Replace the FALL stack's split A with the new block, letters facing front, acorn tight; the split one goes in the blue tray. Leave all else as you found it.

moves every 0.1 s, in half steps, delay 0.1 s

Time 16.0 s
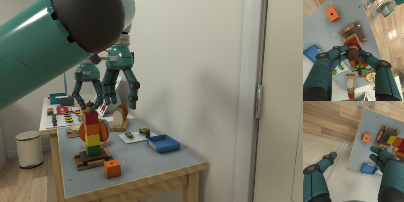C511 R479530397499600500431500573082t500450645i512549647m488549647e481488325 L445540441500600500400500506026t500522646i512480647m488478647e381502476

L501500499500386500500t500484493i500511496m500513495e493478495
L501498499500382500500t500486494
L500498500500382500500t500485494i500511496m500514496
L500498497499384499500
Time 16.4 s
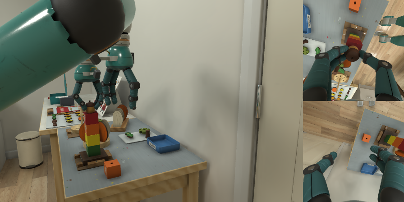C511 R479530397499600500431500573082t500450645i512549647m488549647e481488325 L445541441500600500436500423023t500520645i512481646m488479646e380498475

L501496499499382499500i500511497
L501496499497382500500e496478493
L500498500499384501500
L500498500500382500500
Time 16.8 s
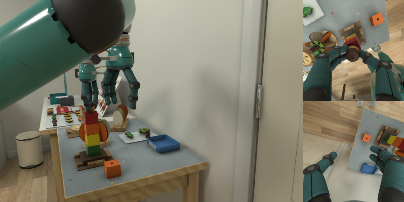C511 R479530397499600500431500573082t500450645i512549647m488549647e481488325 L446541441500600500507500400023t500520645i512481646m488480646e379495474

L501498499500382500500
L503498500499382499500e490476492
L500498500499382499500
L500498500499382499500
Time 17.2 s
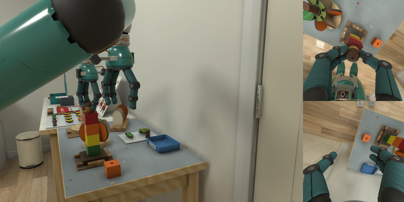C511 R479530397499600500431500573082t500450645i512549647m488549647e481488325 L446540441500600500587500451023t500520645i512481646m488480646e378490472

L500498500500384500500
L501498501500382500500e492476488
L501498501499384499500
L500498500499382499500
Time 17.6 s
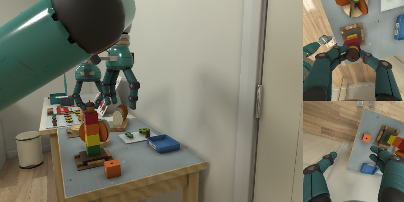C511 R479530397499600500431500573082t500450645i512549647m488549647e481488325 L446540441500600500597500525023t500520645i512481646m488480646e377486470

L499498501500382500500
L499498501500382500500e492470483
L499498501500384500500
L499498499500384500500
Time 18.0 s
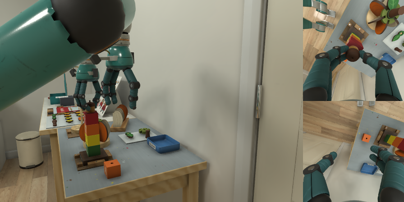C511 R479530397499600500431500573082t500450645i512549647m488549647e481488325 L446540442499600500542500591023t500520645i512481646m488480646e375481468

L497498500500384500500
L497498500500382500500
L499498499500382500500
L499498499500392500500e494472473
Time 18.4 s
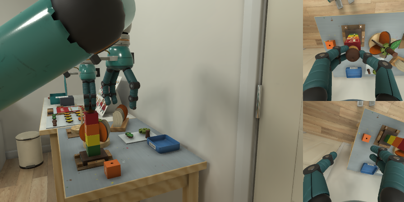C511 R479530397499600500431500573082t500450645i512549647m488549647e481488325 L445540442500600499458500591023t500520645i512481646m488480646e374476464

L499498501501430501500
hold
L500498500
L500498500500500500500
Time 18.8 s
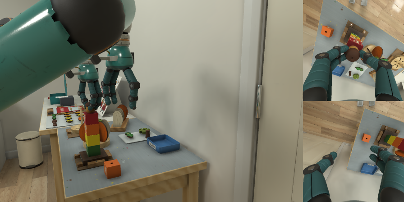C511 R479530397499600500431500573082t500450645i512549647m488549647e481488325 L445540442500600500425500566023t500520645i512481646m488480646e373472460

hold
Lt500488496i500508497m500510497
L500498500500496500500t500496499i500503499m500504499
L500498500500494500500t500501500i500499500m500499500
Lt500502500i500498500m500498500
L499500499500506500500t500503500i500497500m500497500
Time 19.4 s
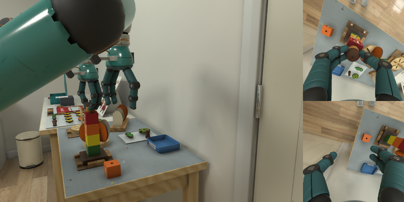C511 R479530397499600500431500573082t500450645i512549647m488549647e481488325 L445540442500600499423500564025t500522645i512480646m488479646e373472460

L500500500500548500500t500503500i500496500m500496500
L501500501503594500500t500505500i500494500m500495500
L501500501503614500500t500505500
L500500500500618500500i500496500
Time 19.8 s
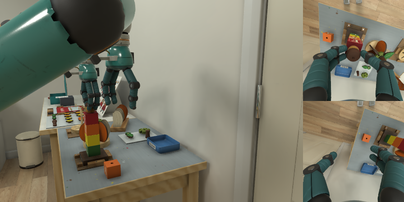C511 R479530397499600500431500573082t500450645i512549647m488549647e481488325 L445540442500600500459500591035t500527645i512475646m488474646e374476464

L501500501500620500500t500501500
L503500500500618500500m500499500e506522516
L501500499500620500500
L501500499500620500500
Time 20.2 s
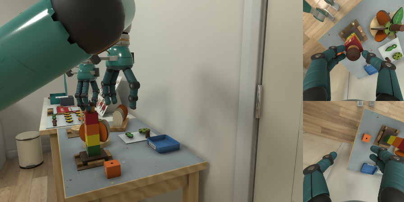C511 R479530397499600500431500573082t500450645i512549647m488549647e481488325 L446540442500600500535500594039t500529645i512472646m488473646e375480467

L500502500501618501500
L501500499500618500500
L501500499500620500500e505518509
L501500499501620499500
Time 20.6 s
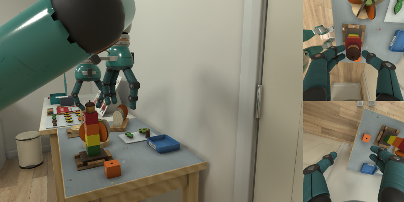C511 R479530397499600500431500573082t500450645i512549647m488549647e481488325 L446540441500600500598500521040t500529645i512472646m488472646e377487471

L500500497501620499500
L499502499500620500500
L499502499500620500500
L499500499500620500500e505516506
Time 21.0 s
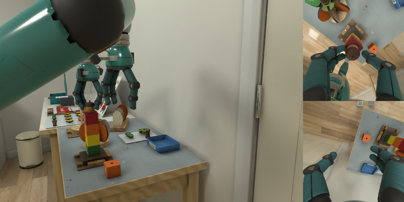C511 R479530397499600500431500573082t500450645i512549647m488549647e481488325 L446540441500600500584500446040t500529645i512472646m488472646e378491472

L499500499501620501500
L499500499500620500500
L500500500500618500500
L499500501500620500500
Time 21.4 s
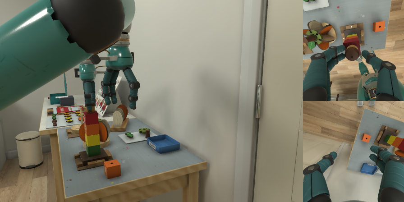C511 R479530397499600500431500573082t500450645i512549647m488549647e481488325 L446540441500600500511500401040t500529645i512472646m488472646e379495474

L499500501500620500500e506514503
L499500501500620500500
L499500501501618499500
L499502501501620499500
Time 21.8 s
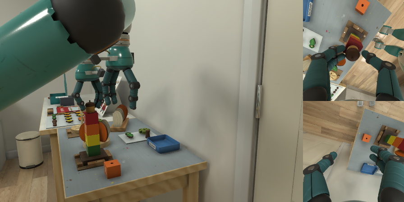C511 R479530397499600500431500573082t500450645i512549647m488549647e481488325 L445540441500600499429500429040t500529645i512472646m488472646e380499475

L499500501501620501500
L499500501501610501500
L500500500500570500500
hold
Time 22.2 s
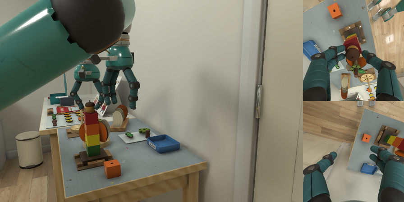C511 R479530397499600500431500573082t500450645i512549647m488549647e481488325 L445540441500600500400500508040t500529645i512472646m488472646e381503476

hold
hold
L501500499500496500500t500492500i500508500m500508500e500492497
L500500500500492500500t500488500i500511500m500512500
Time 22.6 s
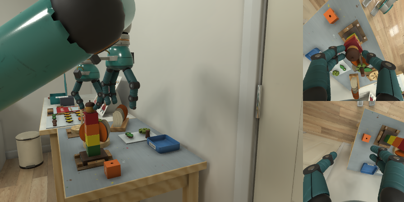C511 R479530397499600500431500573082t500450645i512549647m488549647e481488325 L445540441500600500402500519039t500529645i512472646m488472646e381503476

L501498501500490500500t500488500i500511500m500512500
L500500500500484500500t500499500i500500499m500501500
L500500500500446500500t500493496i500503498m500504497e493482498
L500500500500406500500t500487494i500507497m500509496e487466495
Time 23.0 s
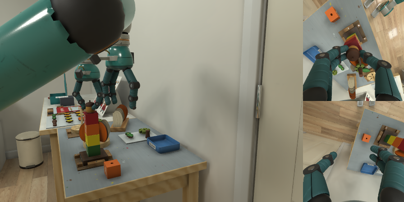C511 R479530397499600500431500573082t500450645i512549647m488549647e481488325 L445540441500600500401500511025t500522647i512480647m488479647e381502476

L500498497500388500500
L500496497499382499500t500491496i500507498m500508497e492474494
L501496499499382499500t500489496i500508498m500509497
L501496499500384500500t500488495i500509497m500510497
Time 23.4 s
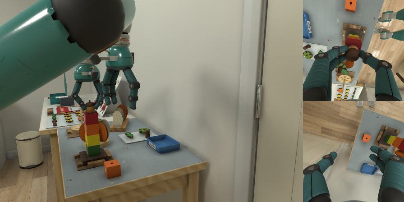C511 R479530397499600500431500573082t500450645i512549647m488549647e481488325 L445540441500600500428500430023t500520645i512480646m488480646e379495474

L501498499499382501500t500487495m500511497
L501498499499384499500t500485494i500511497m500513496e495476491
L500498500500384500500
L500496500500382500500
